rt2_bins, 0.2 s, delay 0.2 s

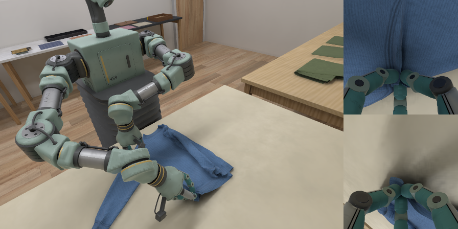R 665 -129 35, 31 51 -80, -95 10 -30, 1, tips 0 -8 147, 7 4 148, -9 6 147. L 376 -161 20, 0 -1 -100, 50 -87 1, 3, tips 0 8 147, 9 -6 146, -9 -6 147. Base. Camera 899 -369 601, -62 51 -59, 68 73 -8

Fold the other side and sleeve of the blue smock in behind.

0 128 130 131 108 122 135 204 128 128 128 128 128 128 128 128 128 127 132 136 123 127 128 215 128 128 128 128 128 128 128 128 128 128 128 128
